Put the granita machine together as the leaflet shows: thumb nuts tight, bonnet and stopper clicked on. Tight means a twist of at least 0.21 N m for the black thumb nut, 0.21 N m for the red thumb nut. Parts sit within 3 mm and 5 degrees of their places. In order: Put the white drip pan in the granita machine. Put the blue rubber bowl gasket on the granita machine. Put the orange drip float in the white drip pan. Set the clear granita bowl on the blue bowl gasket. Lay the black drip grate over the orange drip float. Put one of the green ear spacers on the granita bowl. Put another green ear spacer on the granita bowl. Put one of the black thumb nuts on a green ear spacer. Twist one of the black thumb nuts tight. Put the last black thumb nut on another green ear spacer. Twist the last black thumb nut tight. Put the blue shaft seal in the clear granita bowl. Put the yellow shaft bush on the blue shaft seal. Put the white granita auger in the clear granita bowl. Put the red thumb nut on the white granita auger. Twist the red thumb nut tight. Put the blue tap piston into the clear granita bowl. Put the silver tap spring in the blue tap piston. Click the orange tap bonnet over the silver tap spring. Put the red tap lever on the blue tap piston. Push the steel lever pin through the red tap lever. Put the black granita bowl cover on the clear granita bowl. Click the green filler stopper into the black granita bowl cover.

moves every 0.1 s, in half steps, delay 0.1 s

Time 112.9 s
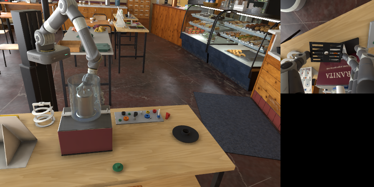C528 R425670534489593466598505480102t500434676i530594677m500559678r470603673e382538610

R516512432493442498500
R514516436496464498500
R509518443499484498500
R507514457499494498500
R504510472
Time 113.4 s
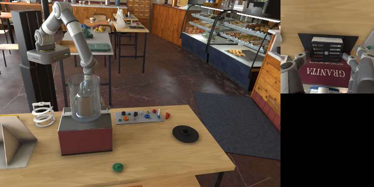C528 R429674517503592462598505518102t500434676i530594677m500558678r470603673e377543597

R502504486
hold
R499498498
hold
hold
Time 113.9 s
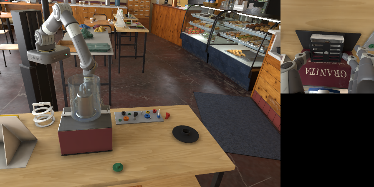C528 R430675514503592461598504518102t500434676i530594677m500558678r470603673e377545595

hold
R499506498499498498500
R496514498
R496518498
R500516500
R502510506
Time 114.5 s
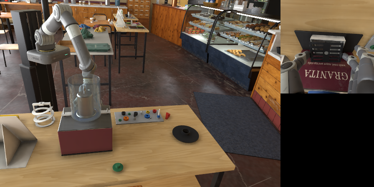C528 R429678514504592461598503519102t500434676i530594677m500558678r470603673e378546594

R503504508500500497500
R502504503501498494500
R499508496502498493500
R498512494502498493500
R498512494501498494500
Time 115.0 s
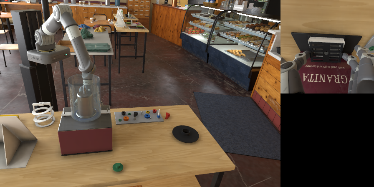C528 R430680514508592461598500519102t500434676i530594677m500559678r470603673e377547593

R501512494500498497500
R500512493
R500510493
R498508494
hold
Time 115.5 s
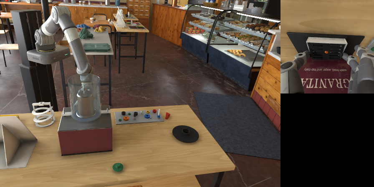C528 R430683512511592462598497521101t500434676i530594677m500558678r470603673e376549590

hold
R500502500500500500500
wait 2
Rt500503501m500495500r500502499
Rt500499500m500499500r500501500
Rt500499500m500501500
Rt500497500m500503500
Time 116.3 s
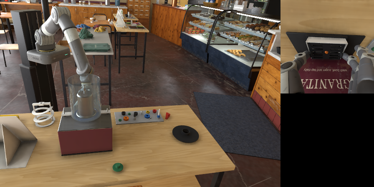C528 R430684512511592462598497521103t500433676i530594677m500559678r470604673e376549590

Rt500496500m500504500r500499501
R500502500i500502499m500504500r500501499
Rt500497500i500504498m500504500r500502499
hold
R500490500t500498500i500507497m500504500r500505497
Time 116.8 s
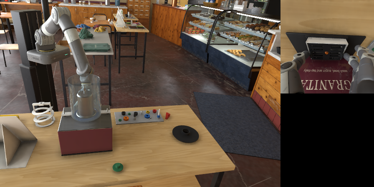C528 R429684512511592462598497521112t500429676i530596676m500564678r470604673e376549590

R500478503t500498500i500515492m500505500r500510493
R497472515t500499500i500516490r500508495
R492472536t500501500i500516489m500503500r500512491
R492478542t500501500i500513490r500511491
R493488530i500510492r500509492
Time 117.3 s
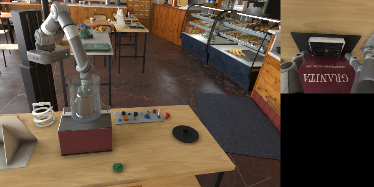C528 R429679516511592462598497521119t500427676i530614665m500570678r470615665e375544593

R496496518
hold
Rt500499500i500502499r500502498
hold
hold
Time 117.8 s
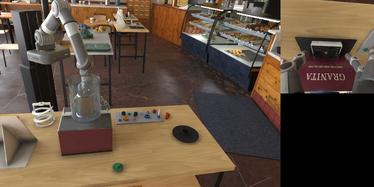C528 R428677521511592462598497521119t500428676i530625657m500570678r470624657e375541596

hold
R501502492497500500500i500502498
R503506480496500498500i500502498
R505508474494500499500
R507510470492500499500
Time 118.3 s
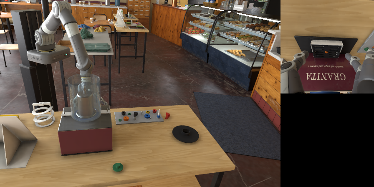C528 R428678519511591461598497521120t500427676i530623659m500570678r470625657e376542596

R508516474493500498500i500503497
R503522480494500499500
R500518487496500498500
R500514497
R500506500
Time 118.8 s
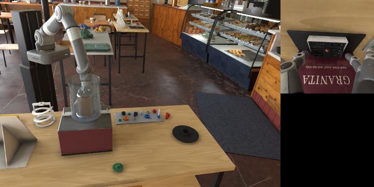C528 R429682512512589456598497521120t500427676i530622659m500570678r470625657e380548595

R500502500
hold
Rt500504500i500502498m500497500
Rt500512500m500489500
Rm500489500
Rt500509500m500489500
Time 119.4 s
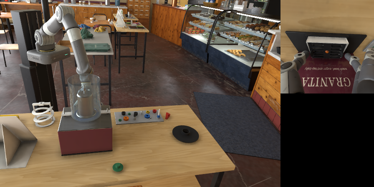C528 R429683512512589456598497521112t500431676i530622660m500566678r470625657e381548595

Rt500498500m500499500
Ri500502498m500495500r500498502
Rt500501501i500498502m500491500r500494505
Ri500493505r500493506
Rt500508500i500492506m500489500r500492506
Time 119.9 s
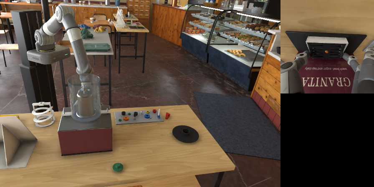C528 R429683512512589456598497521103t500433676i530620661m500560678r470622659e381548595

Ri500492506r500492506
Ri500492505r500492506
Ri500492505r500492505
Ri500493504r500492505
Ri500493504r500492505
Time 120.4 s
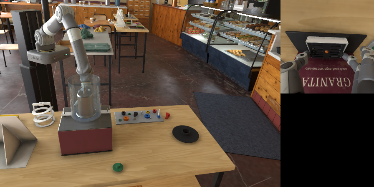C528 R429683512512589456598497521101t500434676i530607670m500559678r470610668e381548595

Ri500494503r500492505
R500498503i500495503r500492504
R498498504i500496502r500493503
R498500504
R500500503r500497502
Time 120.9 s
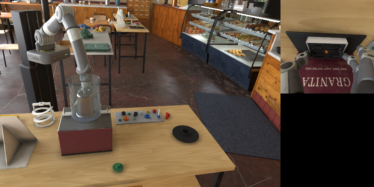C528 R429683513512589456598497521101t500434676i530599675m500559678r470598675e381548595

R500500503i500498501r500498501
hold
hold
R500502500504500502500
R500504497510500503500
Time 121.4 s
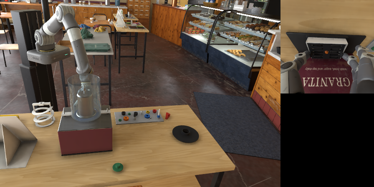C528 R429683513512589456598497521102t500434676i530596676m500559678r470594676e381548596

R500504497512500503500
R499504498510500503500
R500502500506500501500
hold
hold
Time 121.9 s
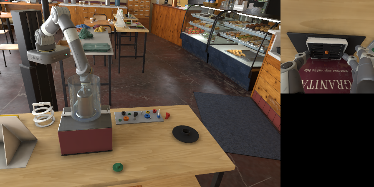C528 R429684512511592463598497521102t500434676i530596676m500559678r470594676e376549589

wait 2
Rt500503500m500495500
Rt500499500m500499500
Rt500498500m500501500
Rt500497500m500503500
R498502501t500497501m500503500
hold
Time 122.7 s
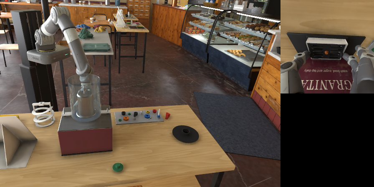C528 R429684512511592463598497521105t500432675i530596676m500561678r470594676e375549589

hold
hold
R500492500
R500478503
R497470515t500499500i500508496m500505500r500509496
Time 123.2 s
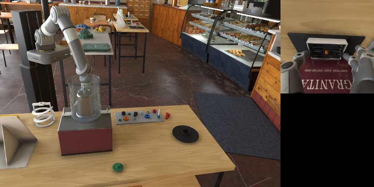C528 R429683513511592463598497521110t500430676i530596676m500563678r470594676e375549589

R494472535t500497500i500516490m500508500r500517491
R493480540t500498500i500521487r500517490
R493486530t500500499i500516489r500516489
R495494516t500500499i500512491r500514489
Rr500511492
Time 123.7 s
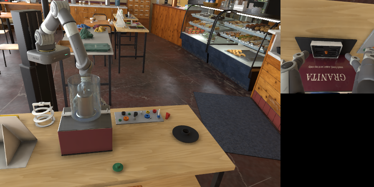C528 R427677521511592463598497521118t500428676i530618663m500570678r470615664e374541595

Rt500499500
Ri500504496r500503498
hold
hold
R490494510
